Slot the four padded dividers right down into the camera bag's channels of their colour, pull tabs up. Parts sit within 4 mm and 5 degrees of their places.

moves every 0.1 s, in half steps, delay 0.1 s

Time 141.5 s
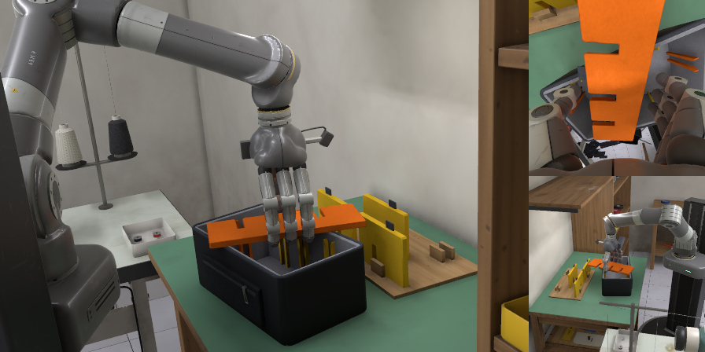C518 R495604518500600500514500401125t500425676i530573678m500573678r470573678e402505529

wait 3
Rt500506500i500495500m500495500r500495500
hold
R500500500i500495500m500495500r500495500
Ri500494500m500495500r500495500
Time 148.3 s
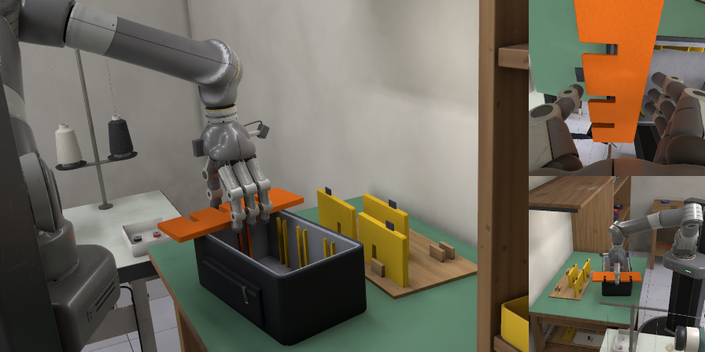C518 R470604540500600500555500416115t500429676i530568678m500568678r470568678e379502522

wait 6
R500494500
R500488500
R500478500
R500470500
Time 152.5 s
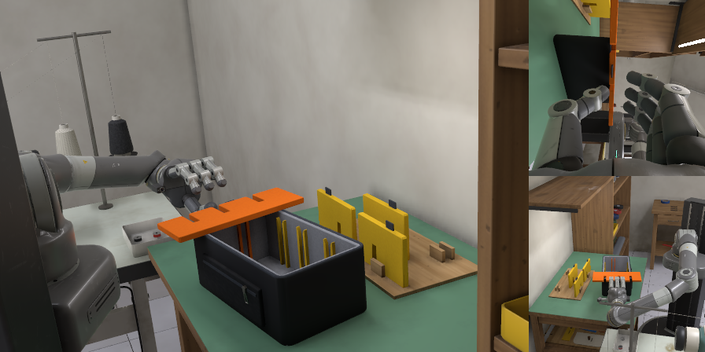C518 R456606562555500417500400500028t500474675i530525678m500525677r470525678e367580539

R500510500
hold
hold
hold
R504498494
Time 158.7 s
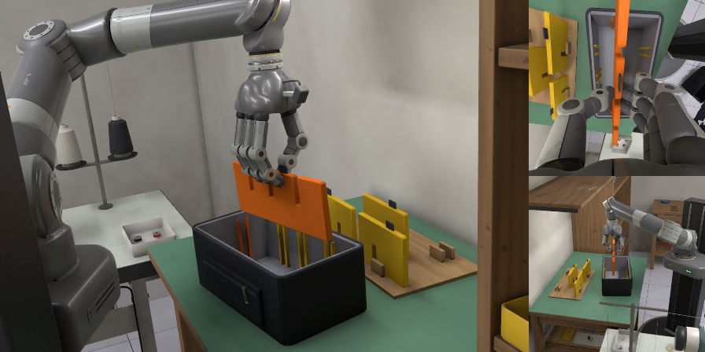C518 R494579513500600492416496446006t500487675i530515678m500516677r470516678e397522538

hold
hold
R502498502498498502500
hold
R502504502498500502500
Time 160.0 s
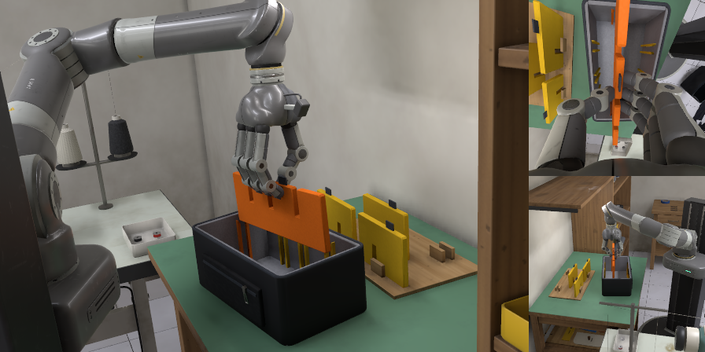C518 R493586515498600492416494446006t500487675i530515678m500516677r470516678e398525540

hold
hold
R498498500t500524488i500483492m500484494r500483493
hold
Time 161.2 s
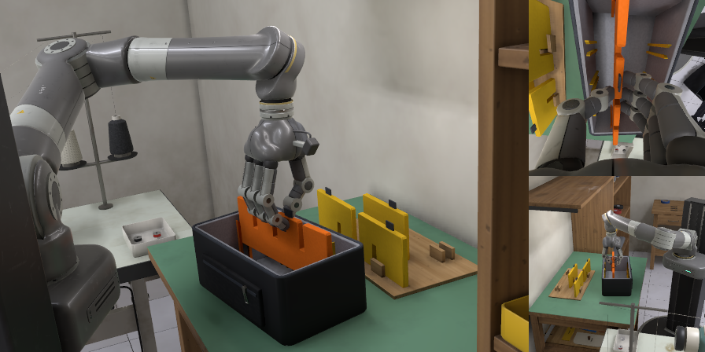C518 R494602514495600496416494445006t500486675i530515677m500515677r470516678e402533543

R500542500e500540512
R500532500
R500522500
R500512500
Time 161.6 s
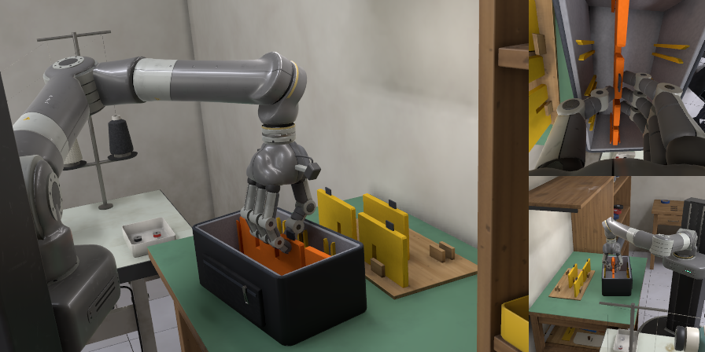C518 R494611514495600496416494445006t500486675i530515677m500515677r470516678e403540545

R500508500
hold
hold
Rt500518492i500487495m500488496r500487495
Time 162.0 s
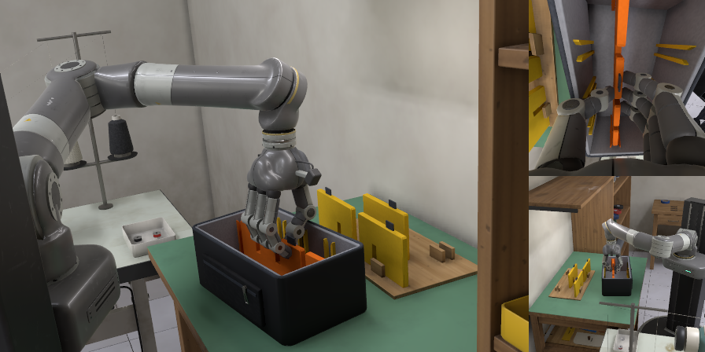C518 R494612514495600497416494445007t500486675i530516678m500516678r470516678e403540545

R500500500t500506498i500496499m500496499r500496499
Rt500499500i500501500m500501500r500501500
Rt500498500i500502500m500502500r500502500
Rt500497500i500503500m500503500r500503500
Rt500496500i500504500m500504500r500504500
hold
R500496500t500496500i500501500m500501500r500501500
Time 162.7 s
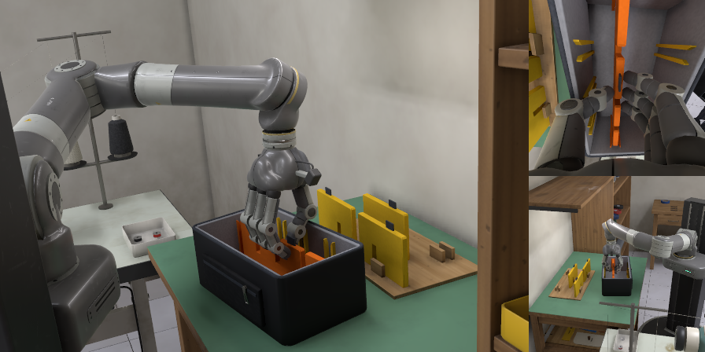C518 R494612514495600496416494445015t500482675i530520678m500520678r470520678e403540545

R500490500t500496500
R500476502i500501500
R500464502500500498500i500501500m500501500
R504454510504500492500
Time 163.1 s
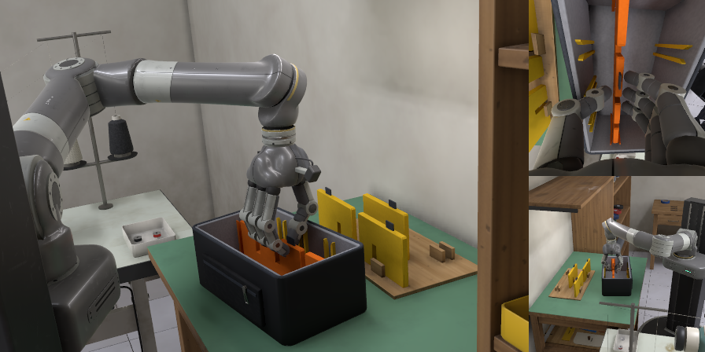C518 R494609514496600496416494445019t500478675i530521678m500520678r470521678e402537544

R507448520510502486500
R513450532519504479500
R518456547525504471500t500499500r500501500
R526466561529506467500
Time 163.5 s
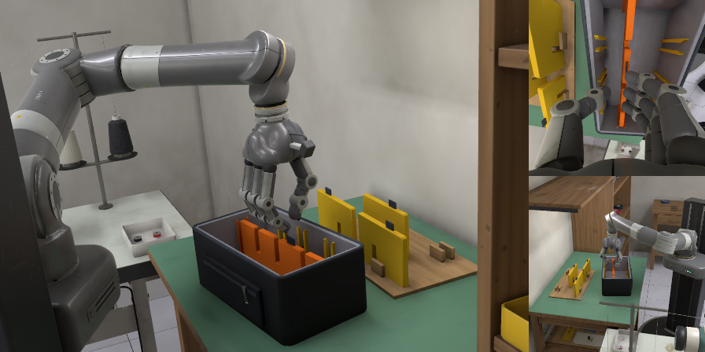C518 R497598520509599507416511447021t500478675i530521678m500521678r470520678e395536543

R532476573531506465500
R537486583529508471500
R541490589523508481500e494568512
R545496594510508494500e520554511
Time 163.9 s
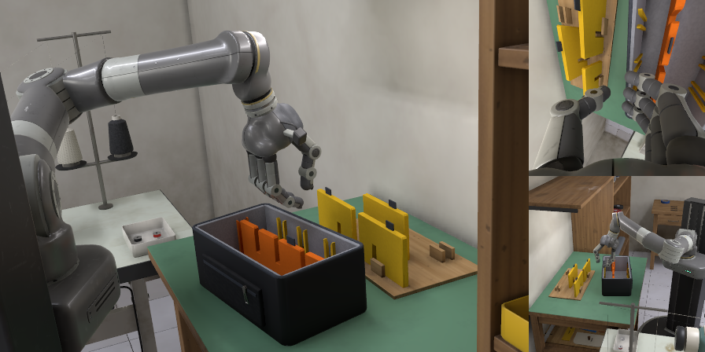C518 R504593537531591526419540457021t500477675i530521678m500521678r470521678e389548545

R545504596498508506500e542530507
R541508589487508516500e558512506
R535510575477508521500
R532510563473508523500
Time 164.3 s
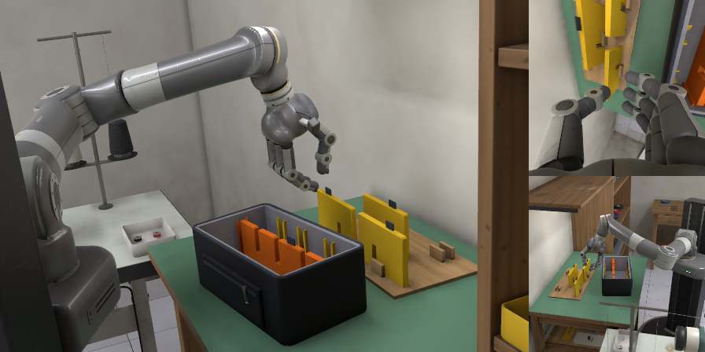C518 R513593557526595520414532461021t500477675i530521678m500521678r470521678e402552547

R528514555475506523500
R524516549475506521500
R521518539477504517500
R515518531482504513500
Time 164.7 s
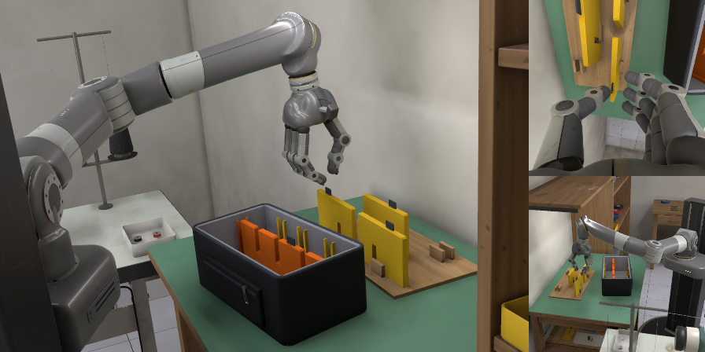C518 R519597568510599498408508461021t500477675i530521678m500521678r470521678e420549545

R509516520490502510500
R506512510496500504500
R502508504500500502500
hold
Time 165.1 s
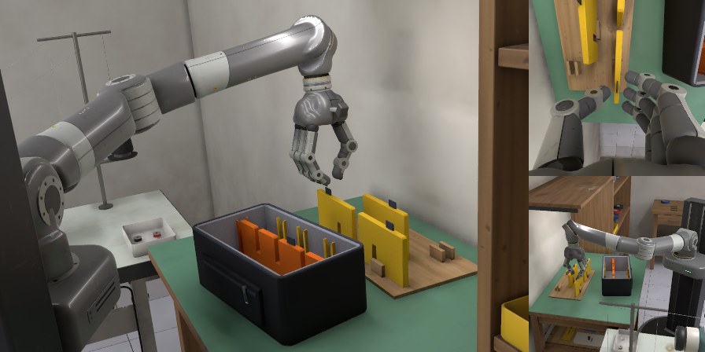C518 R520600571504599490407500462021t500477675i530521678m500521678r470521678e427549544

hold
hold
hold
R498504500t500495500i500504500m500504500r500504500
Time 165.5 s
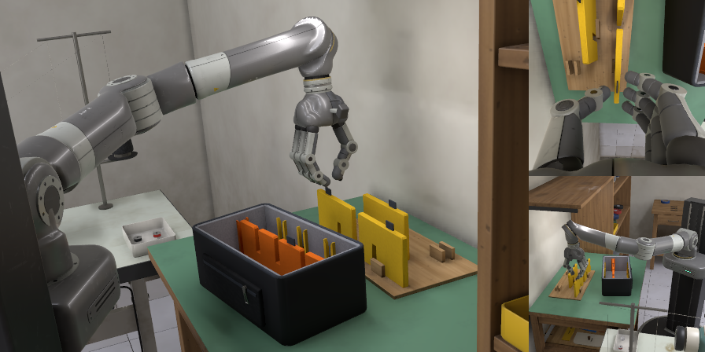C518 R520600572504599490407500462021t500477675i530521678m500521678r470521678e427549544

R498512500
R500524500
R500532500i500502500
R500536498
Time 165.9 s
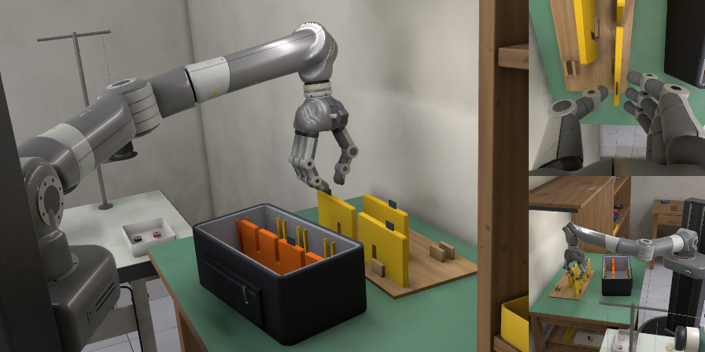C518 R520605572504599490407500462030t500472676i530525678m500525678r470525678e426552544

R500536500500500498500
R500532500e492530504
R498526500
R500518500
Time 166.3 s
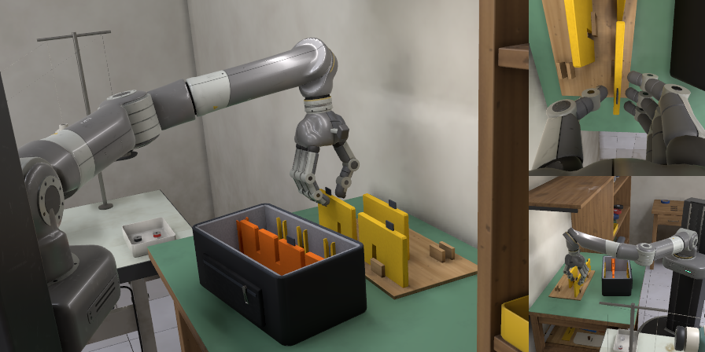C518 R520612572504599490407500462030t500472676i530526678m500525678r470525678e425558545

R500510500
R500504500
hold
hold
Rt500503500i500496500m500496500r500496500
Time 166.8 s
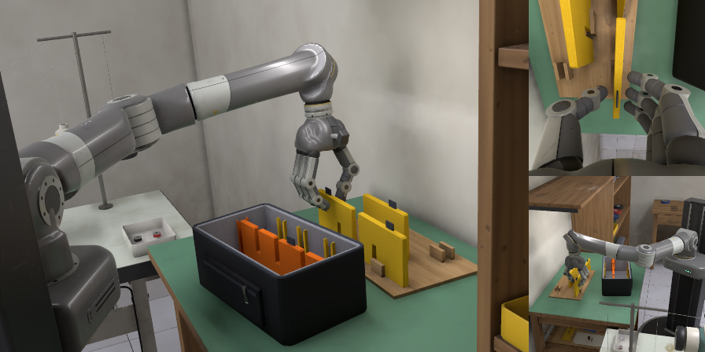C518 R520613572504599490407500462030t500472676i530526678m500525678r470525678e425558545

Rt500504500i500495500m500495500r500495500
Ri500495500m500495500r500495500
Rt500504500i500495500m500495500r500495500
Rt500504500i500495500m500495500r500495500
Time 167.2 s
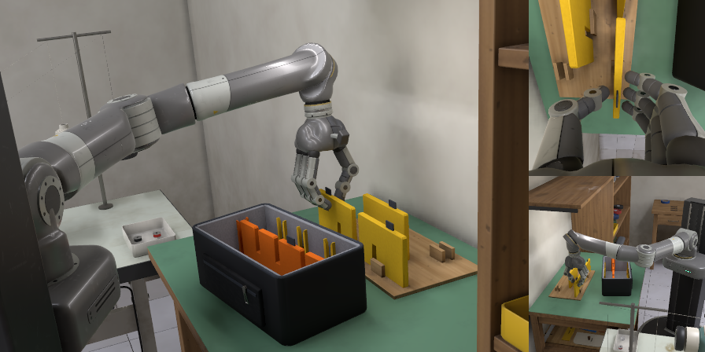C518 R520613572504599490407500462021t500476675i530520678m500520678r470520678e425558545

Rt500504500i500495500m500495500r500495500
Rt500504500i500495500m500495500r500495500
Rt500504501i500495500m500495500r500495500
Rt500504501i500495500m500495500r500495500
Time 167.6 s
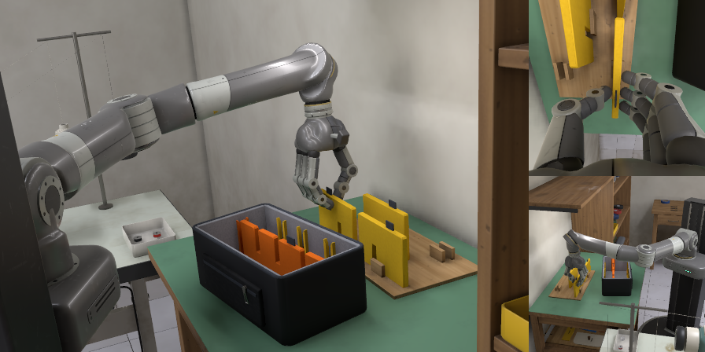C518 R520613572504599490407500462011t500480676i530514678m500514678r470514678e425558545

Rt500499500i500495500m500495500r500494500
Rt500502499i500499499m500499499r500499499
Rt500513494i500495497m500495497r500494497
Rt500525489i500490495m500490495r500490495
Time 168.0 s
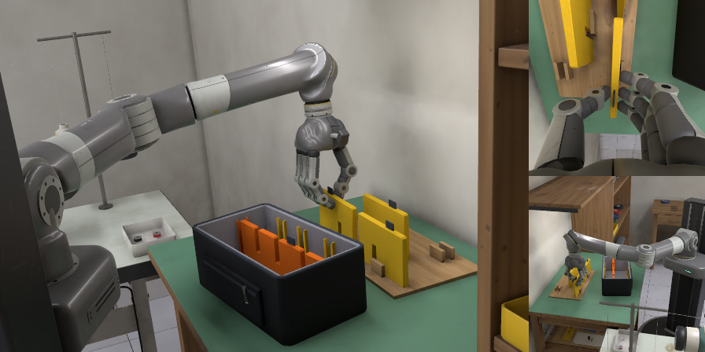C518 R520613572504599490407500462008t500480676i530512678m500512678r470512678e425558545

Rt500531484i500485493m500485493r500485493
Rt500529485
R500494500i500484493
R500486500
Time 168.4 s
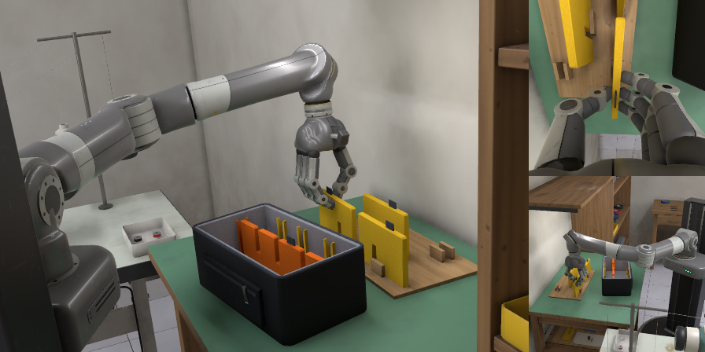C518 R520613572504599490407500462006t500483675i530512678m500512678r470512678e425558545

R500470500
R500456500
R500436500
R500420500500498500500
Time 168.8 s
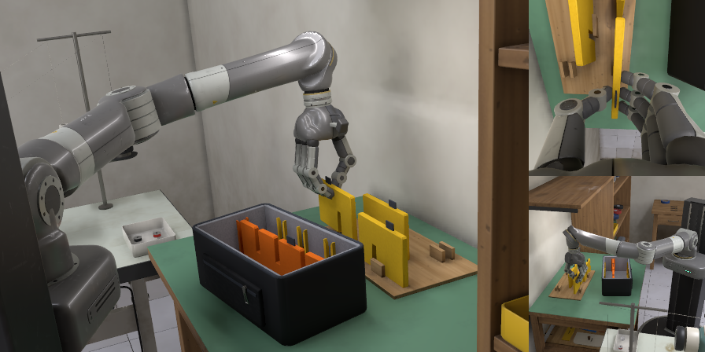C518 R520603572504599490407500462006t500483675i530512678m500512678r470512678e426552544

R496412496500496500500
R492412492500492502500e500446488
R484424485500484502500
R477442475500474504500
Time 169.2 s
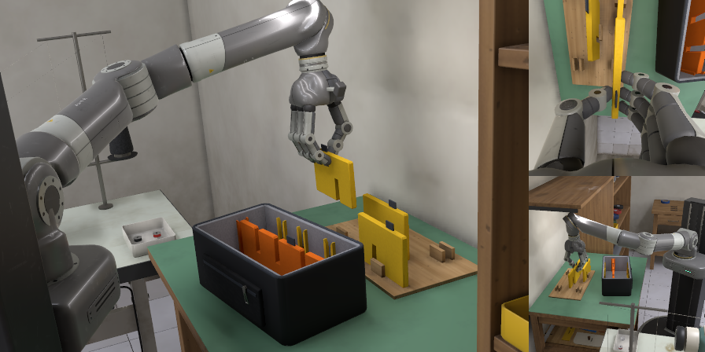C518 R518585570505599491410500456006t500483675i530512678m500512678r470512678e425540542

R463462465500462504500
R455478456498454504500
R448492450498448506500
R446498446498444506500
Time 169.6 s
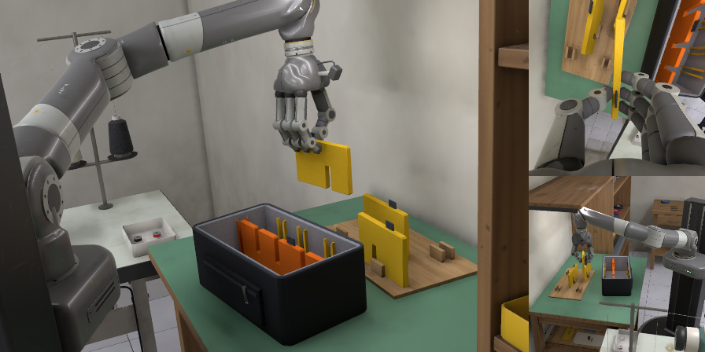C518 R509580561504600493430497428006t500483675i530512678m500512678r470512678e412528541

R444498446498442506500
R444498446498442504500
R444500446498442504500e435450474
R444500446498442506500
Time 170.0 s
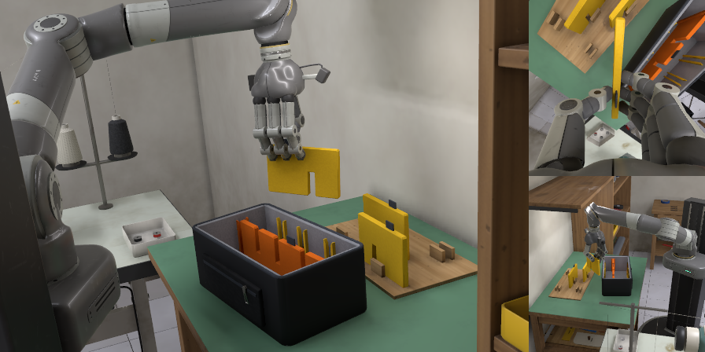C518 R497579548504600494468496405006t500483675i530512678m500512678r470512678e397516536

R446498446498442506500
R446498444498442504500
R444500446500442504500
R444500448500444504500
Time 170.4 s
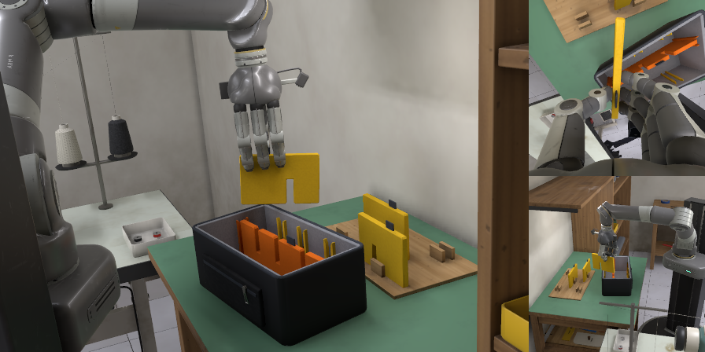C518 R485579536503600496512495401006t500483675i530512678m500512678r470512678e385503525

R450498448498448504500
R456500454498452502500t500527486m500484493r500484493
R465500465498462502500
R473500475500472502500
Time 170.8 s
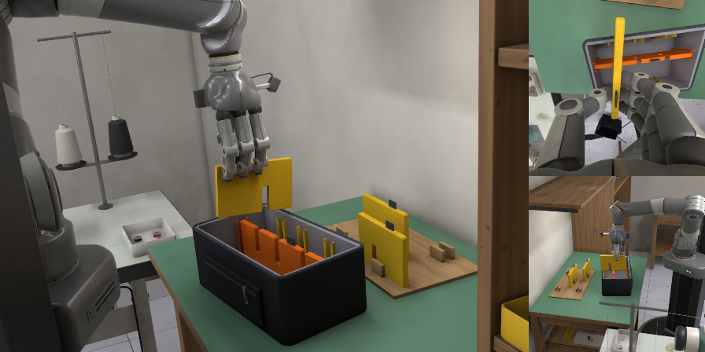C518 R475580526503600497547496412006t500483675i530512678m500512678r470512678e377492512

R485500483500482502500
R490502492498490502500
R496500498
hold
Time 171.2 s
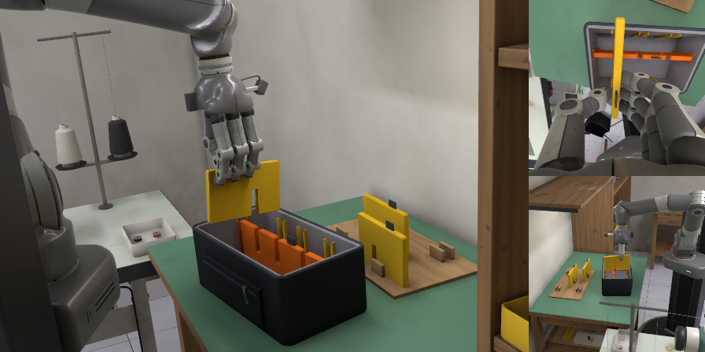C518 R472580524502600496555496417006t500483675i530512678m500512678r470512678e376490508

hold
hold
hold
R502504498500498500500
R504508496
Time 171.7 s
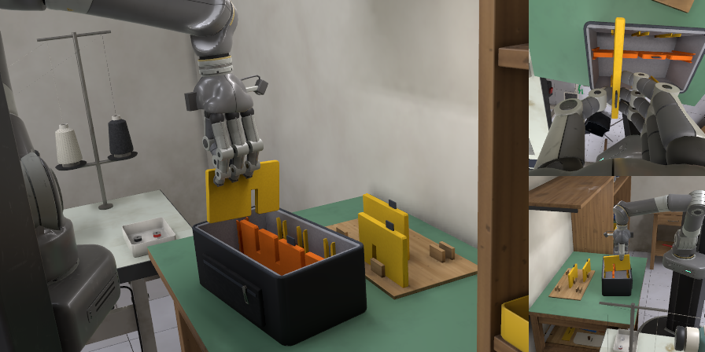C518 R473580524502600496555496417006t500483675i530512678m500512678r470512678e376490508

R504512498500498500500
R502518502
R504520504502500498500
R508518504502500496500
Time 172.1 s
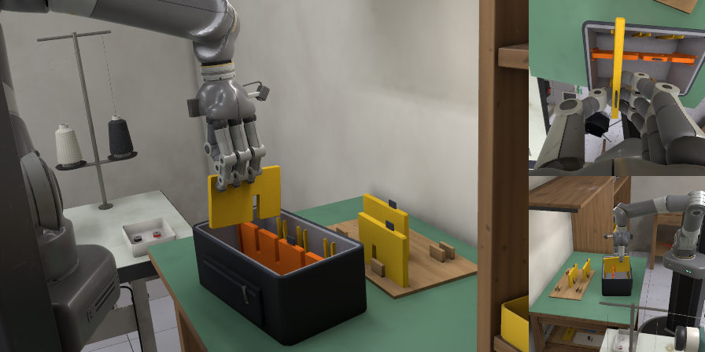C518 R473584524503600497556496417006t500483675i530512678m500512678r470512678e377490510

R502520500504500494500
R494526496506500492500
R492534494506500492500
R492542494504500492500e478520511
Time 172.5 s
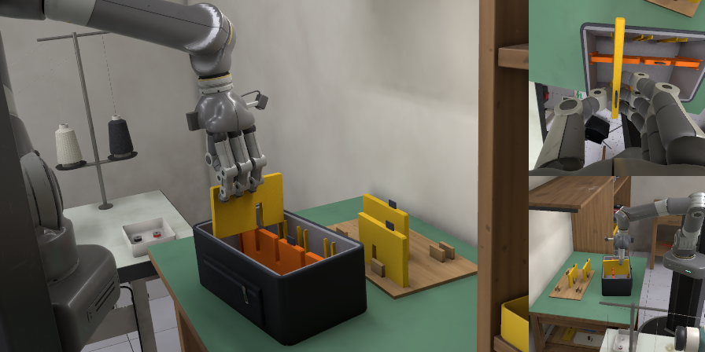C518 R473589524507600500556496417006t500483675i530512678m500512678r470512678e374492511

R494550496504500492500
R494556498
R498558498
R500556500
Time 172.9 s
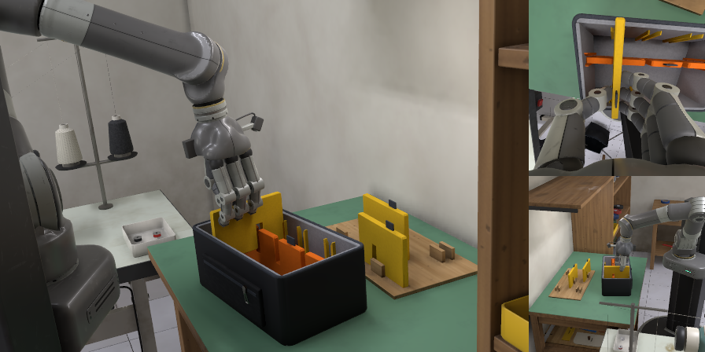C518 R472602523511599502556496417006t500483675i530512678m500512678r470512678e373497515

R500548500
R498540500
R500532498
R500522500
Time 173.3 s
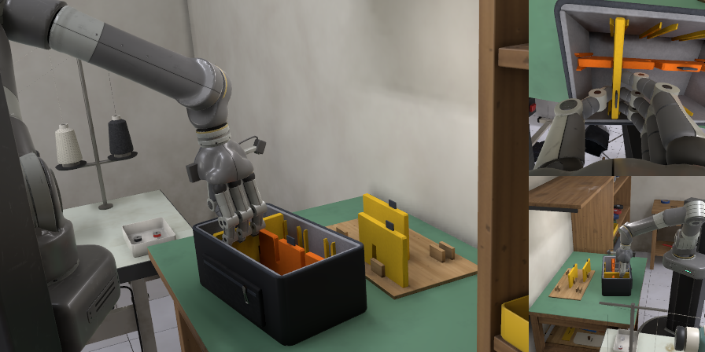C518 R472611523510599502556496417006t500483675i530512678m500512678r470512678e376500519

R500512500
R500508500
R500504500
hold
